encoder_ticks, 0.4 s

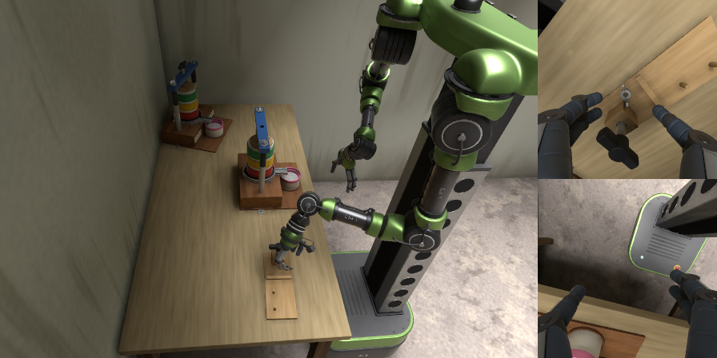R joints -71 -53 126 -26 -103 -40, 120 -251 74, 0 0 -100, -38 93 0, 115, tips 0 -67 145, 12 65 147, -12 65 147. L joints -23 -12 106 -37 -79 -111, 411 150 81, 0 0 -100, 72 69 0, 68, tips 0 43 146, 12 -42 147, -12 -42 146. Torso joints 649. Base. Camera 612 874 1135, -11 -73 -68, -99 10 6
1243,1444,3480,1752,872,1588,115,0,-67,145,12,65,147,-12,65,147,1786,1912,3257,1627,1153,788,68,0,43,146,12,-42,147,-12,-42,146,649,0,0,2048

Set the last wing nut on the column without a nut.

1242,1444,3480,1753,871,1589,115,0,-67,145,12,65,147,-12,65,147,1790,1901,3235,1630,1195,824,45,0,31,146,12,-29,147,-12,-29,146,649,0,0,2048
